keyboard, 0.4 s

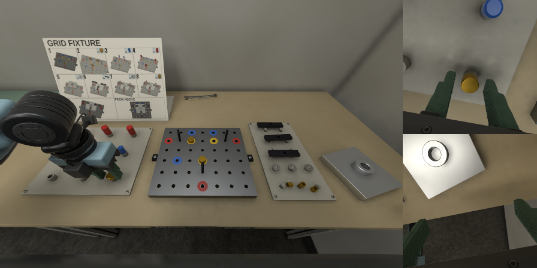R 522 249 108, -1 100 -1, 100 1 0, 110. L -257 355 167, 0 100 0, 100 0 0, 37. Base. Head 0 48. Camera 384, 0 74 67, 100 0 0

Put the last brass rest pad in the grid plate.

L> r2 x26
